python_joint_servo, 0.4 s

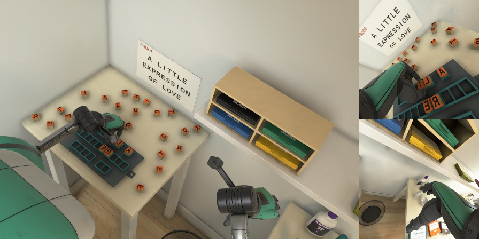R joints 82 30 -64 102 -132 95 -120, 544 -54 273, 0 0 -100, 100 0 0, 96, tips 15 -12 123, 21 106 124, 4 106 125, -13 107 122, -28 104 102. L joints -16 26 26 121 23 -73 18, 383 445 35, 0 0 -100, -91 -41 0, 10, tips 16 -29 124, 16 -62 125, 6 -45 63, -10 -43 56, -22 -41 51. Torso joints 280. Base. Camera 132 -235 1060, 39 50 -77, 87 -47 13
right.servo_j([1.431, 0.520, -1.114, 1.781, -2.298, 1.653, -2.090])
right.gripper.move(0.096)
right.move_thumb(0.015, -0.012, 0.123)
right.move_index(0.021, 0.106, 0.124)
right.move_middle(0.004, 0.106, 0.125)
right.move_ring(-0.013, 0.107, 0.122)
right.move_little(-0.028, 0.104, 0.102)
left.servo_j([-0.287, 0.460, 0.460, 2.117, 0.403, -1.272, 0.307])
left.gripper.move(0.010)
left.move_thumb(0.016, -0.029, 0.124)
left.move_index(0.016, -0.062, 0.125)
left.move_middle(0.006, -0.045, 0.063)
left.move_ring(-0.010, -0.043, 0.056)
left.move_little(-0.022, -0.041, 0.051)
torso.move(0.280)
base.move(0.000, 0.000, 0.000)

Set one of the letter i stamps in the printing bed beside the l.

left.servo_j([-0.286, 0.460, 0.459, 2.116, 0.402, -1.271, 0.307])
left.gripper.move(0.013)
left.move_thumb(0.016, -0.026, 0.124)
left.move_index(0.016, -0.064, 0.125)
left.move_middle(0.006, -0.044, 0.063)
left.move_ring(-0.010, -0.043, 0.055)
left.move_little(-0.021, -0.041, 0.051)
